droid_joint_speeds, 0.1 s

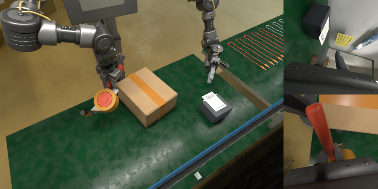R joints 93 10 -111 108 -69 1 59, 426 -73 212, -8 1 -100, 79 61 -6, 22. L joints 34 62 -99 65 52 33 -6, 521 464 132, 76 -62 -18, 15 -10 98, 30. Torso joints 863. Base. Camera 1019 -124 875, -57 20 -79, 35 94 -2

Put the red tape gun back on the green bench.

[-0.09, -0.16, -0.36, -0.62, 0.14, -0.39, -1.03, 1.00, -0.16, -0.18, 0.15, -0.36, 0.14, 0.10, 0.11, 0.73, 0.015, 0.000, 0.000, 0.00]
